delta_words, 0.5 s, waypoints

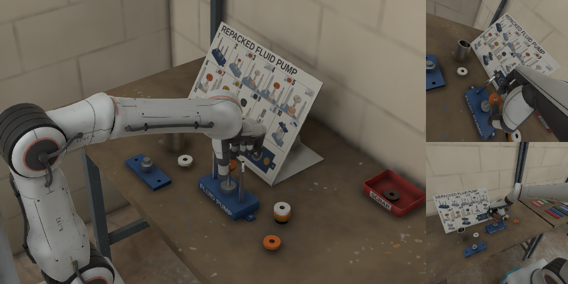R 43 999 1219, 1 100 3, 34 -3 94, 16, tips 24 41 155, 24 92 157, 9 64 89, -14 61 79, -31 59 72. Base. Camera 1104, 0 60 80, 100 0 0

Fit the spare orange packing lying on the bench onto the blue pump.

R left 1 down 4 close 15t501510496i502490496m500500500r500500500l501500500 B500500500
